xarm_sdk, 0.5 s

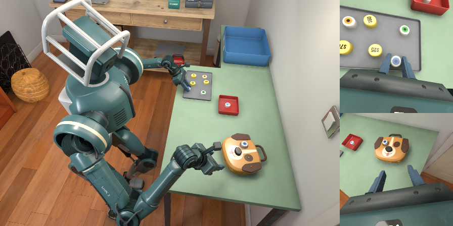R 525 -114 993, 53 47 -70, 66 -75 -1, 60. L 336 444 842, 62 -4 -78, -5 -100 0, 28. Base. Camera 444 -597 1780, -14 65 -75, 98 21 0
right.set_servo_cartesian([525.1, -113.9, 993.1, -179.6, -45.5, 40.9])
right.set_gripper_position(460)
left.set_servo_cartesian([336.2, 443.5, 841.5, 179.7, -38.5, -2.9])
left.set_gripper_position(219)
base.move(0.0, 0.0, 0.0)

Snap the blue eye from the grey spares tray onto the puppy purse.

right.set_servo_cartesian([525.3, -113.8, 993.0, -179.6, -45.5, 40.9])
left.set_servo_cartesian([368.9, 400.1, 875.6, 179.7, -38.1, -5.3])
left.set_gripper_position(3)
base.move(-0.2, 0.1, 0.0)
